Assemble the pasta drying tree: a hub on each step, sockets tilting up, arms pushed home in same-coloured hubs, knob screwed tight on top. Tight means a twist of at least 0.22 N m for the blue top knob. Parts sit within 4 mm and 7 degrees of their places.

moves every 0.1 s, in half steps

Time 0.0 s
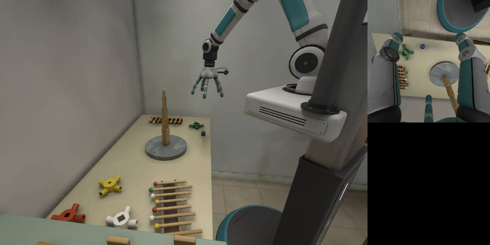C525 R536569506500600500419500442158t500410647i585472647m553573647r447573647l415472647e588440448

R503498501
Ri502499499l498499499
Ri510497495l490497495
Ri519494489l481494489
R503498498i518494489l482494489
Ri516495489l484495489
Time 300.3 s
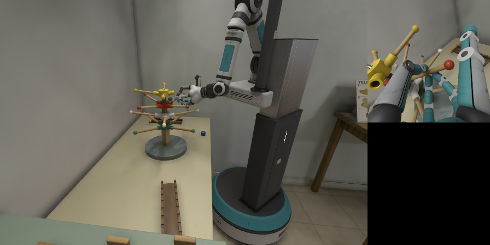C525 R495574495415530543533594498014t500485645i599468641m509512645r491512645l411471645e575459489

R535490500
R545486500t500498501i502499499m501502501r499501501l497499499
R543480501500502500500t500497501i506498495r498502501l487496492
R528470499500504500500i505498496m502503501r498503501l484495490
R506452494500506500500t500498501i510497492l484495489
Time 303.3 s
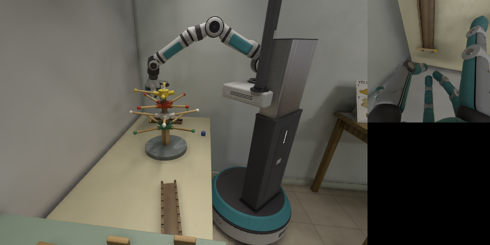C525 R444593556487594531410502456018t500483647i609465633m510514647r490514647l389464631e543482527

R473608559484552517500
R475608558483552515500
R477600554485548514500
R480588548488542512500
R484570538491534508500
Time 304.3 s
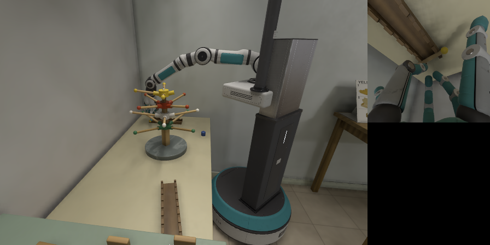C525 R435627574489597522402486512018t500483647i609465633m510514647r490514647l389464631e532520540

hold
hold
hold
R503496498
R504496495
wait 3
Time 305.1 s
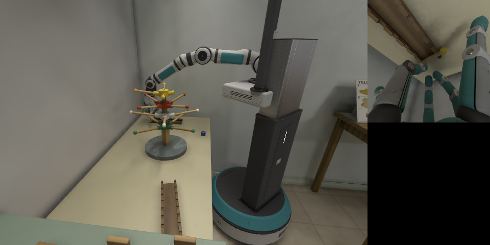C525 R436627574489597522402486511018t500483647i609465633m510514647r490514647l389464631e532519540

R503504501
R503514501
R504530500
R503540498
R503542498
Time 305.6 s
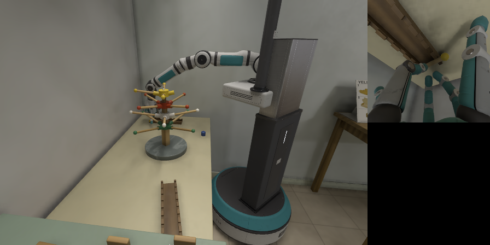C525 R436634574489597522402486511018t500483647i609465633m510514647r490514647l389464631e531525540

R502536499
R502524499
R504514500t500502500m499499500r501498500l498500498
R504504500t500505500m497496500r503496500
hold
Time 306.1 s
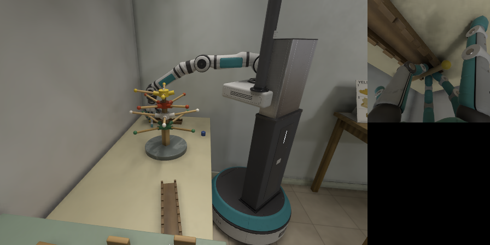C525 R436640574489597522402486511013t500486647i609465633m509512647r491512647l389465631e531531540

R502498499t500505500m497496500r504495500l498499498
Rt500501499m499499499r501499499
Rt500513492i502499498m493490493r507490493l499499499
Rt500524482i499500500m487482485r514481484l502500502
Rt500532474i496501503m483476478r518475477l506502505
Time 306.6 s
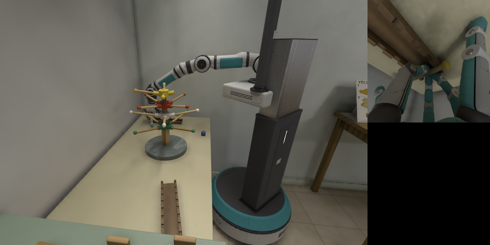C525 R435640574489597522402486511007t500489646i607465634m507510646r493510646l390464632e531531540

Ri495502504r517476478l508502506
R504494500t500530476i496501503m485477480r516476479l506502505
R503488501t500529476i497501502l506502505
R503478501r515476479l506502504
R504460500
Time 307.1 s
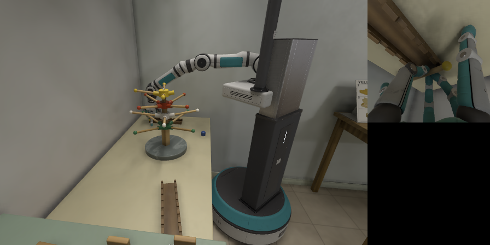C525 R436637574489597522402486511006t500489645i598468642m506510646r494510646l400467640e531529540

R507446496499496498500i502499499l502501501
R516436488496490498500t500529477l504501502
R530434477495484496500l505502503
R542422465491474494500
R553412453488466491500l505502503
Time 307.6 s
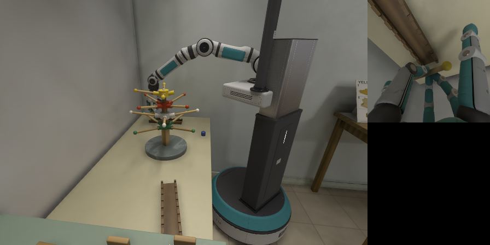C525 R442619568489598516401490496006t500489645i600468640m506510646r494510646l406469643e534508539

R560402449486462492500
R562398445484460493500
R564396444484460493500
R565398441482460494500i499500500m486476480r514475479
R564400439482458497500
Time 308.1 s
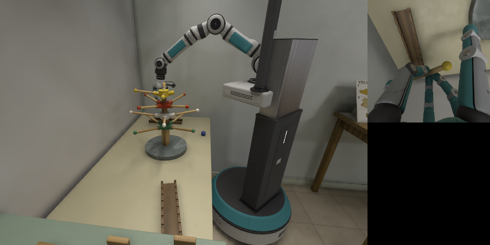C525 R459593552491600498408491462006t500489645i599468640m506510645r494510646l408470644e547478536

R565402438480458498500i498501501r514475478
R567406433476460499500i496502503
R566412428474462500500i495502503
R566420424471462502500
R565428420467464504500i499500500
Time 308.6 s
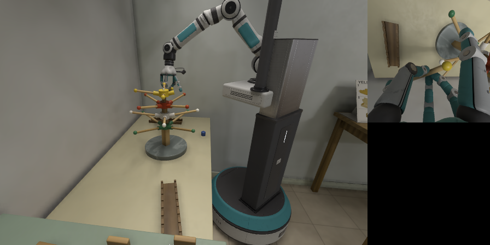C525 R476570533495596474427478435006t500489645i594470643m506510645r494509646l408470645e565460532

R567442414460468504500i499500500
R567454407455472504500i498501501
R568466401452474506500
R570474396450474510500i497501501m487476480
R571478395448472518500
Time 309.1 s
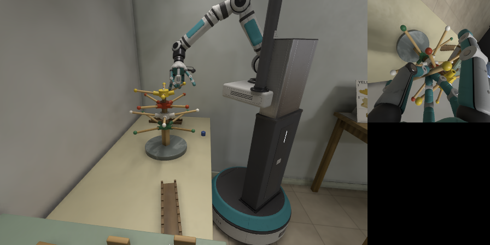C525 R494560506499578437447446434006t500489645i591471644m506510645r494509646l409470645e576453529

R572480396449472524500
R570482405455474530500i498500501r513475479
R564486418460478534500
R552488435468482532500
R537492449475486525500
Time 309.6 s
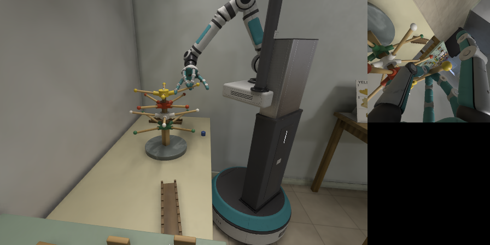C525 R510556484497551414479416451006t500489645i589471645m506509645r494509646l408470645e581450527

R516498464483492518500
R496502479490496511500
R485502488
R482502494498498501500
hold
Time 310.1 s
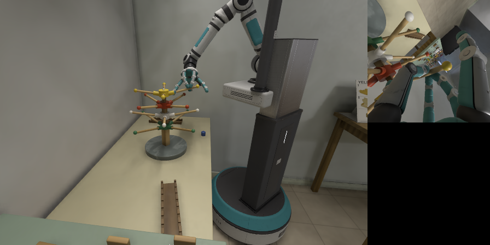C525 R508556479497545411486412456006t500489645i589471645m506509645r494509646l408470645e577451526

R498500501
hold
Rm488475480r513474478
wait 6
R501500497499504503500
R498502497500506504500
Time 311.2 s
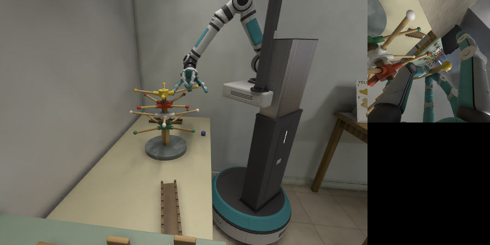C525 R507557479496545411486411456006t500489645i589471645m507509645r494509646l408470645e577452526

R496500498
R494500499r512474478
R494500499
R494500499
R494500499
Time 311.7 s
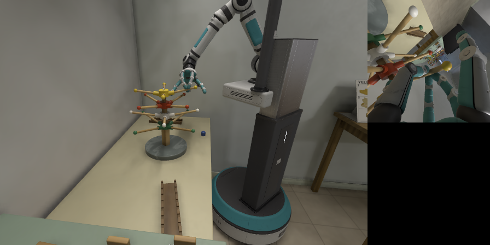C525 R505557479494545411486411456006t500489645i589471645m507509645r494509646l408470645e576452526

R494500499
R491500501
R487502501
R484504501
R484504501
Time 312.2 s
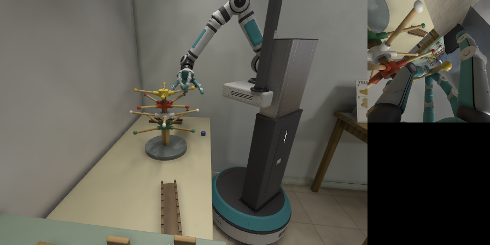C525 R502558478494545411486411456006t500489645i589471645m507509645r494509646l408470645e573454526

R484502501
R487502498r511474479
R492500498
hold
R500498500
hold
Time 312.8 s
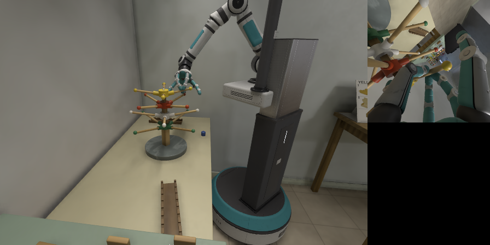C525 R499559478494545411486411456006t500489645i589471645m507509645r494509646l408470645e571455526

hold
R498500501
R497500499
R496500500
hold
R498498501
R503498501
R507498500m488476480r510473479
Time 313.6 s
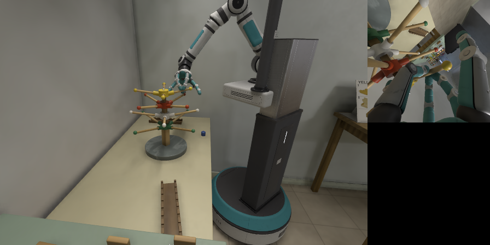C525 R499559478494545411486411456006t500489645i589471645m507509645r494509645l408470645e571455526

R510496501
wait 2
R506498501
hold
Rt500523483m490482487r508479485
Rt500509495m497493496r503492496
R506498501499500498500t500499500m501500500r500501500
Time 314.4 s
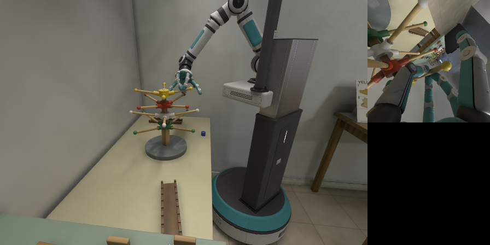C525 R499559478494545411486411456007t500488646i589471645m506509645r493509646l408470645e572455526

Rm501500500
R504498500500500500500t500500499m501501499r500500499
Rt500500499m501500499r500500499
Rt500499499m501501499r499501499
Rm501501500
hold
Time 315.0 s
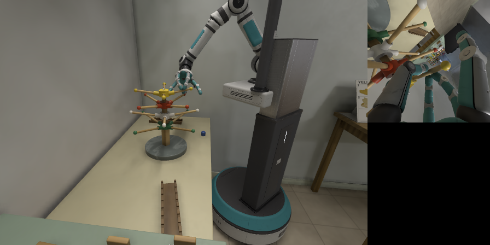C525 R500559478494545411486411456013t500485645i589471645m508512645r492512645l408470645e572455526

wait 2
R508492505
R516488514t500498500m501502500r499501500
R525480529501500502500t500494501i511497494m504505501r496505501l490497494
R536472539502498503500t500490501i513496492m506508501r494509501l485495490
R543464535509492511500t500488501i516495490m508510501r492511501l484495489
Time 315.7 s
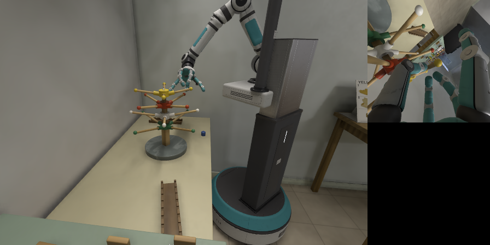C525 R504555484494546411487411455023t500480646i596469642m511516646r489516646l402468641e577452528

R548462524517484520500i513496491m506508501l489496491
R554454516528474530500t500494500i510497493l492497493
R564448512535466537500i508497494m502503500l494498495
R570442511540456541500i505498495
R571444508542450542500i503499497m501501500
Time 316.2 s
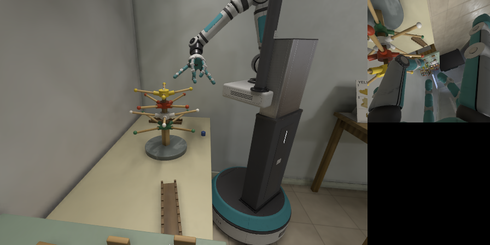C525 R519543489499566425525428436043t500470646i612464630m517524646r483524646l387463629e603443523

R566454504540444539500
R558466502538442535500
R547482499536440532500
R539496495534440528500
R528512492530446522500
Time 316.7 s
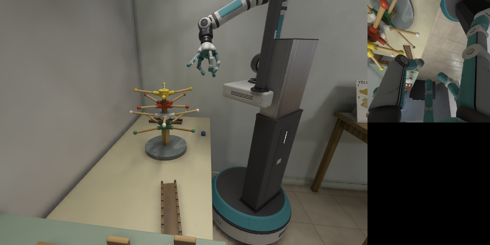C525 R534537490506589454577467445043t500470646i610464632m518524646r483524646l387463629e624442521

R519522493524454516500
R513538499520464509500
R511556507519472505500
R508578516517482501500
R506596525517494497500
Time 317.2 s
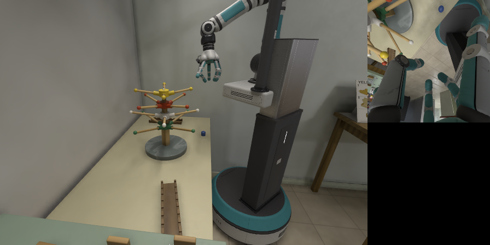C525 R537550491510596475593482467043t500470646i610464632m518524646r483524646l387463629e620442521

R503610536515506493500
R502618541513514490500
R501622547511520491500
R501622547511524491500
R499620548511528491500
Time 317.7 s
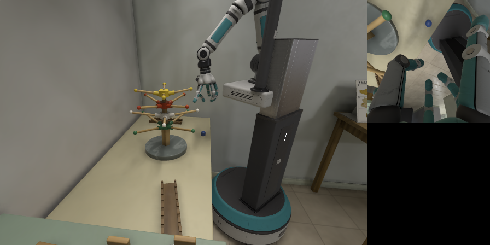C525 R537582502516597484586478454043t500470646i610464632m518524646r483524646l387463629e595445519

R499620548509530492500
R500620549509532492500
R499620548511532491500
R498612546511530491500
R497602542510526494500
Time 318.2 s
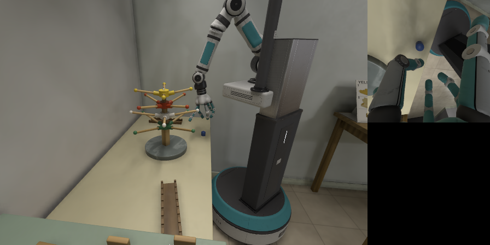C525 R537614515522597487567476430043t500470646i610464632m518524646r483524646l387463629e564460522

R499582533507522496500
R501564525507516496500
R502542518506510499500
R501524509503506501500
R500510504
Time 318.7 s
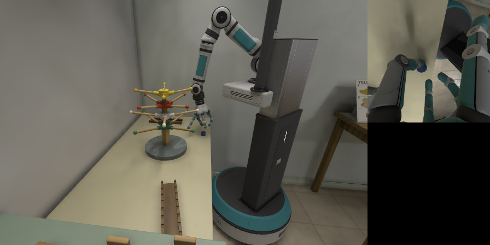C525 R536630521524597489556477420043t500470646i610464632m518524646r483524646l387463629e551472526

hold
hold
hold
R502490496502500499500t500503500m498497500r502497500
R505478492t500506500m496495500r504495500
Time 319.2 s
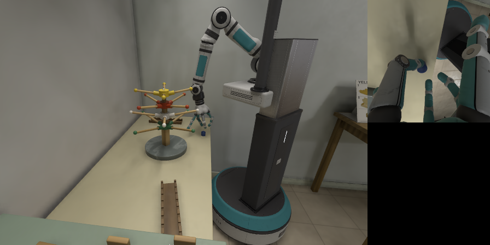C525 R536629521524597490555478420041t500471646i610464632m517523647r483523647l387463629e551472526

R506462487504500500500t500509500m494492500r506492500
R508446483504500500500t500504500m497496500r503496500
R509426476506500499500t500505500m497496500r503496500
R512408469508500497500t500503499m498498499r502498499
R511392465508498497500t500513494i501500499m493490494r507490494l502501502
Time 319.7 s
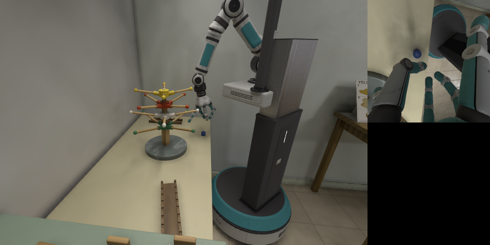C525 R538611515525597495555482419024t500480646i610464632m512516646r488516646l387463629e564460520

R512382462508498497500t500501500i503499497m499498500r501498500l500500499
R514378461511500498500t500504498i502499498m497496498r503496498l501500500
R513378459511500498500t500510494i500500499m494492495r506492495l503501502
R508380460511500498500t500498501i503499497m501502501r499501501l499499499
R502380461509502499500t500503499i502500498m498497499r502497499l501500501
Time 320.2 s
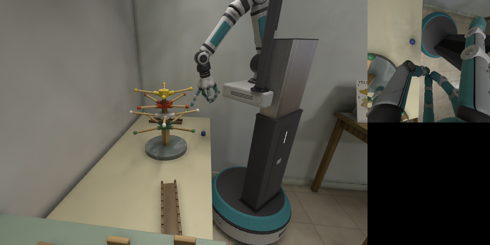C525 R540582506525597504556489418005t500490641i608465634m507509642r493508642l390464631e592445516

R494386464510504501500t500491506i504499497m504507504r496507504l498499498
R488396465509506504500
R480410468509508506500l498500499
R473422472508510509500i503499497
R462434476507514512500
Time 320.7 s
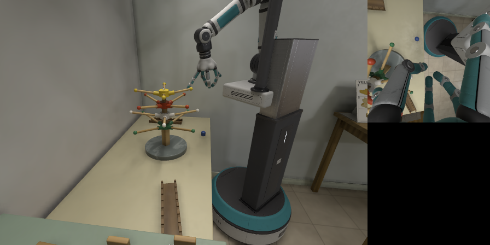C525 R535554496519598512550501413021t500481647i611464630m511515646r489515646l387463629e607442517

R455446481508516516500
R445456483507518519500
R435464482505522523500
R427474477500526526500
R427482470498526527500
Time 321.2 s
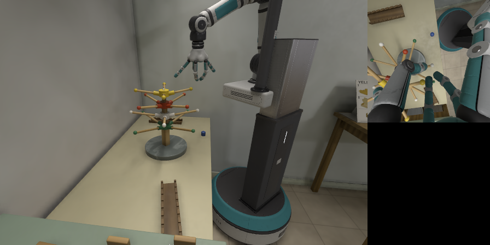C525 R517544490502599513529512405021t500481647i613464629m511515646r489515646l387464629e605443516

R438494465493524523500
R452508461487522517500
R466518460482518513500
R473520460482516509500
R484516470485512507500
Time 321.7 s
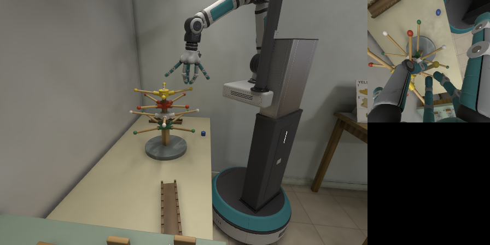C525 R506548479491600502511503401021t500481647i613464629m511515646r489515646l387464629e599444513

R491510482490506504500
R497504492495502503500
hold
hold
hold
R501506502
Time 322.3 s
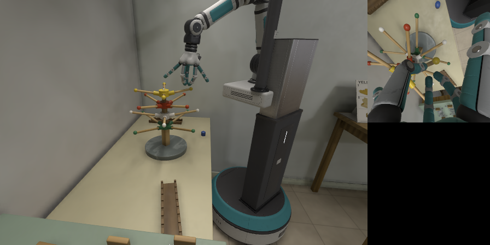C525 R505549477489599499509500400021t500481647i613464629m511515646r489515646l387464629e598444513

R499516503
R499528503499498498500
R499536503499496498500t500502500m500499501r500499501
R498530501m499499500r500499500
R499520503500498500500t500509496i498500502m496494497r504494497l501500501
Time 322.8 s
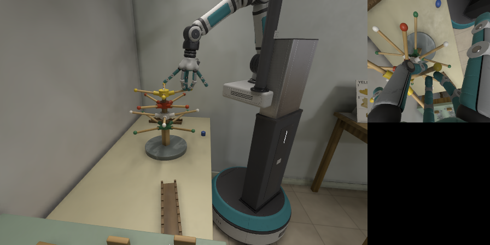C525 R504556478490599499511500401020t500483647i613464629m511515647r489515647l387464629e594445512

R501510502t500501500i500500499m499499500r501499500l500499500
R502502503500498500500t500503499i499500500m498498499r502498499l501500500
R502498503t500509495i498501502m495493496r505493496l502501502
R502498503500498500500t500517489i496501503m491487491r509487491l505502505
Rt500514491i495502504m492489492r508489492l506502505
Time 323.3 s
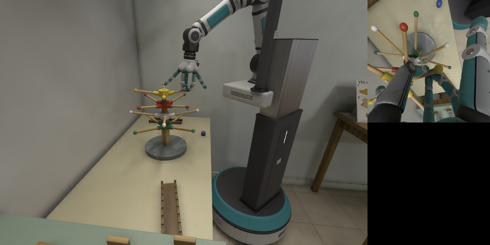C525 R504557478490600499512500401010t500488644i609465633m508511645r492511645l390464632e593445511

Rt500511493i494502505m494491494r506491494l507502506
Rt500510494i496501503m495492495r505492495l506502505
Rl506502504
Ri499500501
Ri499501501m496492495r505493495
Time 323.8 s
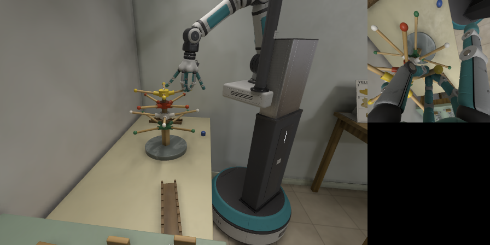C525 R504557478490600499512500401008t500489644i601467639m507511645r493510645l402468641e593445511

Rt500507496m497494496r504495496l498499499
Rt500502499i499500500m499498499r501498499
R501498502500502500500t500499500i501499499m500501500r499500500
Ri501499499
R501498502500500500500m500501500r499501500
